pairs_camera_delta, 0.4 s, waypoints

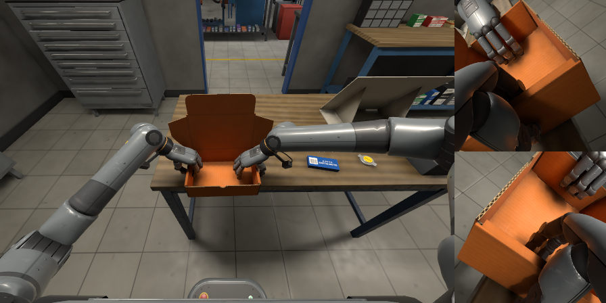R 91 90 681, 8 65 76, -100 5 6, 66, tips 17 6 123, 28 90 125, 6 87 125, -16 89 121. L -144 82 667, 2 67 75, -100 7 -3, 6, tips 17 -38 120, 25 -60 123, 6 -62 122, -14 -64 120. Base. Head 0 49. Camera 1392, 0 -66 -75

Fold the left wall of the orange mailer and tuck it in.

R: position x=+5 y=+10 z=+11 rotation rx=-0.3 ry=+1.8 rz=-1.6 grip=-2 thumb thumb_x=+0 thumb_y=+0 thumb_z=+0 index index_x=-1 index_y=-9 index_z=+1 middle middle_x=+0 middle_y=+5 middle_z=+0 ring ring_x=+0 ring_y=+0 ring_z=+0 | L: position x=-1 y=+5 z=+7 rotation rx=-0.5 ry=+0.4 rz=-0.2 grip=-6 thumb thumb_x=+4 thumb_y=-27 thumb_z=-12 index index_x=-2 index_y=+22 index_z=-9 middle middle_x=+0 middle_y=+9 middle_z=-3 ring ring_x=+0 ring_y=+4 ring_z=-1 | base forward=+0 left=+0 turn_left=+0.0
